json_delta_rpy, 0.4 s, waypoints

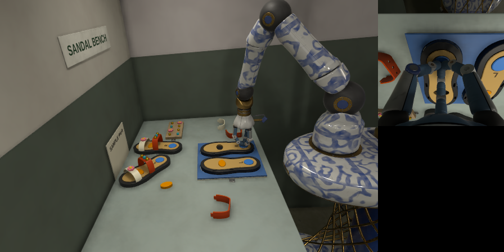R 327 -248 42, 0 -1 -100, 50 86 0, 0, tips 0 -8 144, 7 5 144, -7 4 144. Base. Camera 488 747 638, 8 -89 -44, -100 -4 -9

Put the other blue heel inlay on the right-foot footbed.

{"arm": {"position": {"x": 2.0, "y": 1.4, "z": 4.8}, "thumb": {"thumb_x": 0.0, "thumb_y": -1.3, "thumb_z": 0.0}, "index": {"index_x": -0.1, "index_y": -0.7, "index_z": -0.9}, "middle": {"middle_x": -0.1, "middle_y": -0.6, "middle_z": -0.9}}, "base": {"forward": 0.1, "left": 0.0, "turn_left": 0.0}}
